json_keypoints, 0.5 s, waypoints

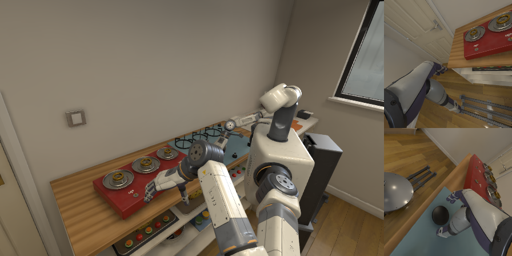R 269 -353 52, 0 0 -100, 45 89 0, 83, tips 15 -2 125, 24 96 126, 7 96 125, -10 41 66, -22 40 59. L 400 301 291, 0 0 -100, -100 0 0, 96, tips 15 12 123, 21 -106 124, 4 -106 125, -13 -107 122, -28 -104 102. Base. Camera 255 729 754, 18 -89 -42, -97 -22 6
{"right": {"points": [268.8, -352.1, 172.2, 245.6, -398.8, 52.4, 291.8, -306.7, 51.9], "thumb": [15.0, -2.3, 124.6], "index": [24.0, 95.6, 125.6], "middle": [6.8, 95.8, 125.1], "ring": [-10.0, 40.5, 65.8], "little": [-21.7, 39.6, 59.3]}, "left": {"points": [400.1, 300.7, 411.2, 342.1, 300.5, 291.3, 458.1, 300.7, 291.2], "thumb": [15.1, 12.0, 123.1], "index": [21.1, -105.7, 124.2], "middle": [4.0, -106.2, 125.3], "ring": [-12.5, -106.9, 121.5], "little": [-28.1, -104.4, 102.2]}, "base": [0.0, 0.0, 0.000]}

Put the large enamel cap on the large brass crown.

{"right": {"points": [267.9, -352.5, 159.5, 249.0, -389.3, 39.4, 287.0, -315.4, 39.6], "thumb": [15.0, 8.7, 124.6], "index": [24.0, 84.6, 125.6], "middle": [6.8, 83.8, 125.1], "ring": [-10.2, 39.1, 64.2], "little": [-21.2, 39.6, 58.9]}, "left": {"points": [399.9, 300.6, 411.4, 342.0, 300.3, 291.3, 458.0, 300.6, 291.4]}, "base": [0.2, 0.2, 0.000]}
